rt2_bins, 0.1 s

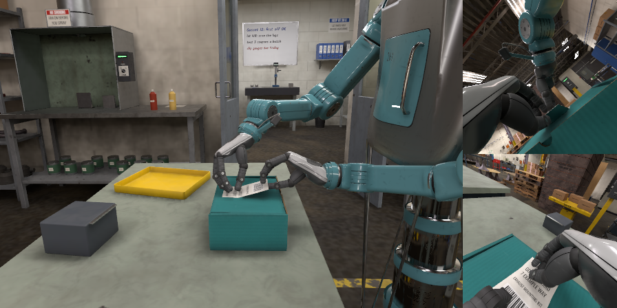R 489 9 104, -10 42 -90, 96 28 2, 6, tips 15 37 124, 21 57 125, 4 58 126. L 406 -2 111, 85 1 -53, -53 -1 -85, 6, tips 16 -36 123, 21 -57 124, 4 -58 124. Base. Camera 448 737 370, 6 -97 -25, -100 -6 -2

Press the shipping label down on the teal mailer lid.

0 128 128 128 128 128 128 218 128 128 128 128 128 128 128 128 128 128 128 128 128 128 128 241 128 128 128 128 128 128 128 128 128 128 128 128
